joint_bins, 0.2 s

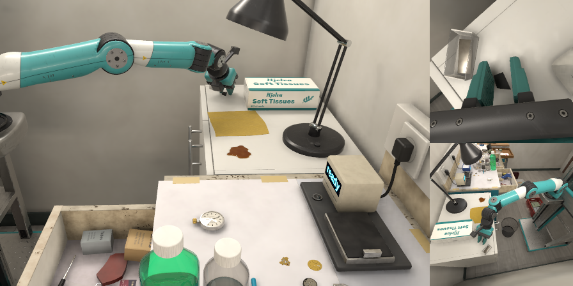R joints -18 75 32 -32 37 -14, 889 243 821, 32 56 -77, 87 -50 0, 25. Torso joints 558. Camera 759 -980 1318, 7 86 -51, 100 -6 3

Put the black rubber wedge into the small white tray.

128 128 127 128 128 128 59 128
